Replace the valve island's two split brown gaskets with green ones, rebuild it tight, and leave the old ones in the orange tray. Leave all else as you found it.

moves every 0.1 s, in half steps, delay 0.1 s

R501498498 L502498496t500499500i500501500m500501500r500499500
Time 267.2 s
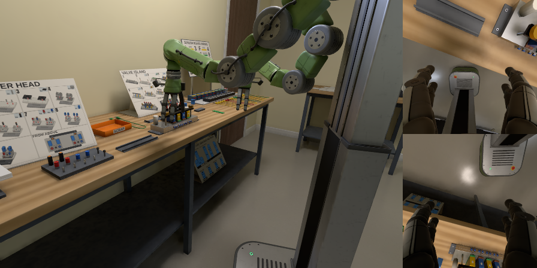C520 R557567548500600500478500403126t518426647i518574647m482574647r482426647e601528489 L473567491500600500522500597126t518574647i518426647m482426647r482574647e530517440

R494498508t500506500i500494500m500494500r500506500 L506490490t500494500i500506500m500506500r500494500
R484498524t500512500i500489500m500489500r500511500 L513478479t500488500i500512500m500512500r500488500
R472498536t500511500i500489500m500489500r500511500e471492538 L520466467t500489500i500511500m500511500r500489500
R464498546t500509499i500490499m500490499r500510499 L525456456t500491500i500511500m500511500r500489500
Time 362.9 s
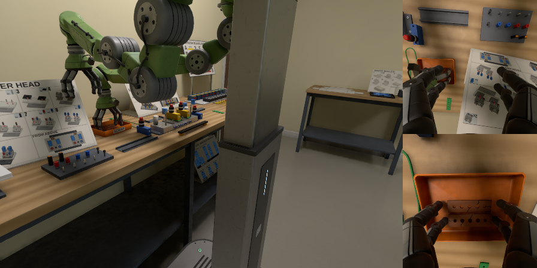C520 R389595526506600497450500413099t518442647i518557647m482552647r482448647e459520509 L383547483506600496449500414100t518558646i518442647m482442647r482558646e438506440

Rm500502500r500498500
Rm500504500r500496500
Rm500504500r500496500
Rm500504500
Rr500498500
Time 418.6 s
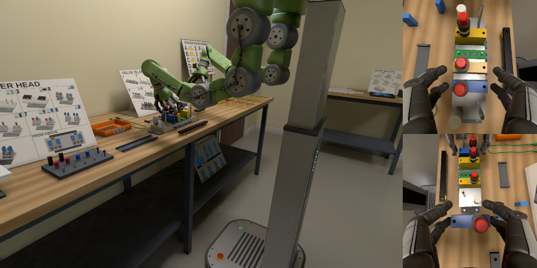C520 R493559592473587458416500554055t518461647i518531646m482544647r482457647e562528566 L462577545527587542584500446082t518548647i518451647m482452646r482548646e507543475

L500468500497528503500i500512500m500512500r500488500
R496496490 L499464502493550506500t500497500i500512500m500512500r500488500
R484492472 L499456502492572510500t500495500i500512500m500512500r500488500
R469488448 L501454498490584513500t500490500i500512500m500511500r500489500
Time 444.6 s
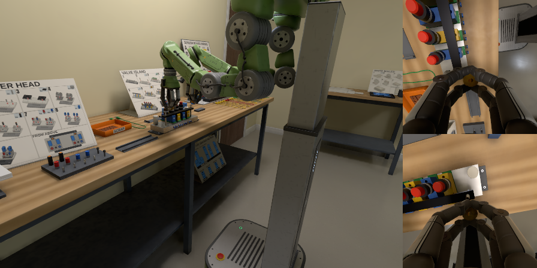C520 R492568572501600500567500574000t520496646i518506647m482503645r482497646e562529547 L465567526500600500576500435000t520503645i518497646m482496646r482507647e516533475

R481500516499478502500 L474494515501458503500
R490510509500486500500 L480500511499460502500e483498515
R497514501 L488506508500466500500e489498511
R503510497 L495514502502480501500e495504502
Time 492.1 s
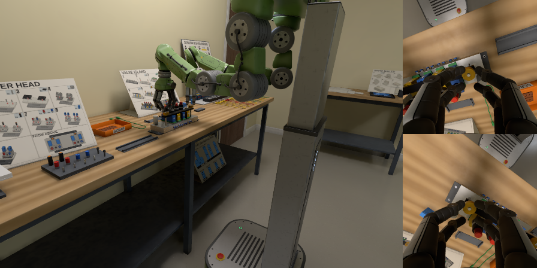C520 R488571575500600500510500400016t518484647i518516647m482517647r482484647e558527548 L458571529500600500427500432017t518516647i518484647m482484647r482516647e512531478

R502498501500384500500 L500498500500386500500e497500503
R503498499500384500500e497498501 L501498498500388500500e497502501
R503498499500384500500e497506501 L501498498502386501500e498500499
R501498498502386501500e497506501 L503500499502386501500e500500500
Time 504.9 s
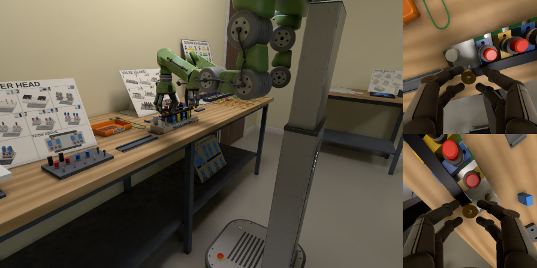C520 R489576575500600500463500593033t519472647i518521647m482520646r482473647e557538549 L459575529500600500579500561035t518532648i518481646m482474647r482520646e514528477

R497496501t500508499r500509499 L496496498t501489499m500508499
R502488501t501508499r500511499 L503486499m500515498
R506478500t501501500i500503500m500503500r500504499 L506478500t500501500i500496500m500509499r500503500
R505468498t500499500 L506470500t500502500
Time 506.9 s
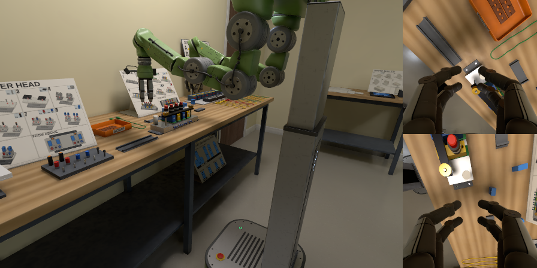C520 R492558600501600499427501569030t518477646i518523646m482523646r482477647e553519561 L438556516500600500469500595031t518523647i518477646m482477647r482523647e500520477

Le497504503
hold
hold
hold
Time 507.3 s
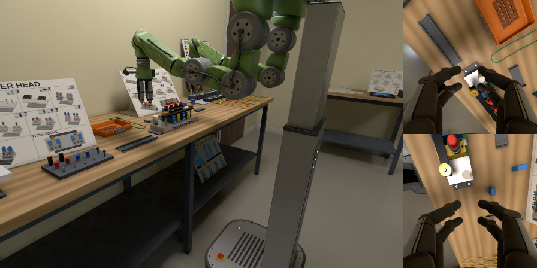C520 R492558600500600500427500569030t518477646i518523646m482523646r482477647e554519560 L437558516500600500461500592031t518523647i518477646m482477647r482523647e499520477

hold
R502498501
hold
hold
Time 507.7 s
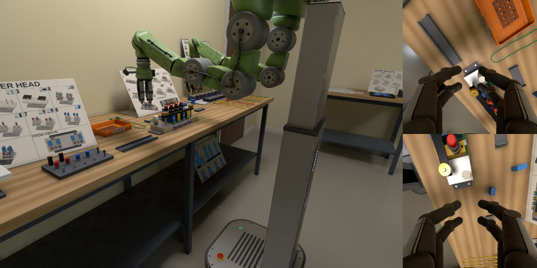C520 R491558600500600500427500569030t518477646i518523646m482523646r482477647e554519561 L437558516500600500461500592031t518523647i518477646m482477647r482523647e499520477

R501500498
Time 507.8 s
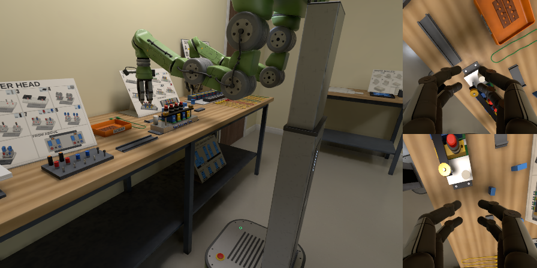C520 R491558600500600500427500569030t518477646i518523646m482523646r482477647e554519561 L437558516500600500461500592031t518523647i518477646m482477647r482523647e500520477

hold
hold
R503498499
done
